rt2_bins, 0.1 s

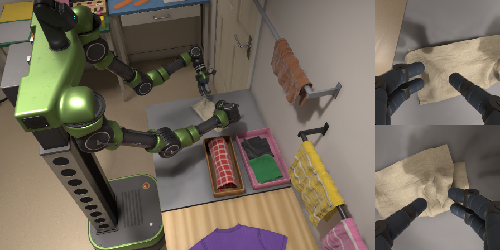R 631 121 72, 1 30 -95, 16 -94 -29, 28, tips 0 -22 146, 12 21 147, -12 24 147. L 598 307 69, 8 -30 -95, 24 -92 31, 31, tips 0 23 146, 12 -25 147, -12 -24 147. Base. Camera 298 -897 1397, 9 60 -79, 98 -19 -3

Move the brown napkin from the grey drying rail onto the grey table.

0 128 127 135 125 127 121 202 128 128 128 128 128 128 128 128 128 128 127 135 130 128 132 194 128 128 128 128 128 128 128 128 128 128 128 128
